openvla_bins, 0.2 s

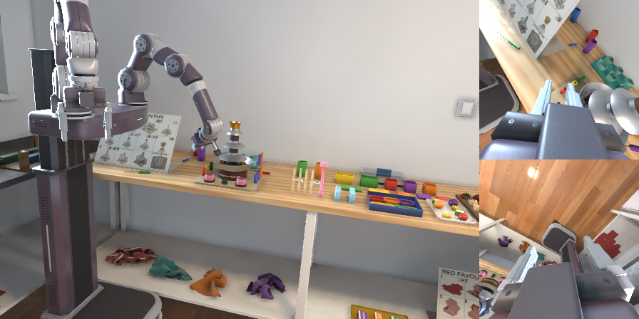R -399 -64 947, -6 96 26, -87 8 -48, 94. L -185 -56 1623, -37 34 86, 85 -26 46, 30. Base. Camera 1337, 6 -97 -25

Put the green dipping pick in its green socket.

128 128 128 128 128 128 255 99 128 137 124 102 116 81 128 128 128
